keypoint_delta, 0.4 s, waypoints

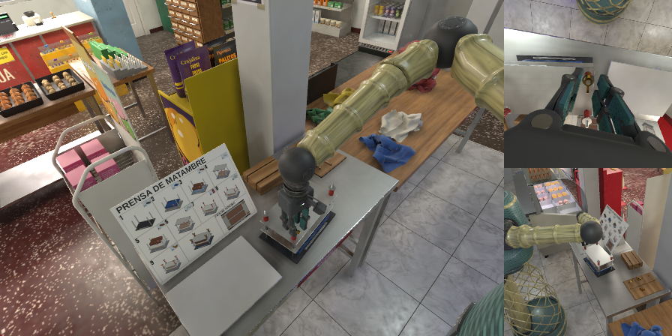R 72 671 463, 1 100 -1, -83 0 -55, 28. Base. Camera 1722, -5 69 73, 100 8 0

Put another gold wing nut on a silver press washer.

R524470563497500504502500496 B500500500
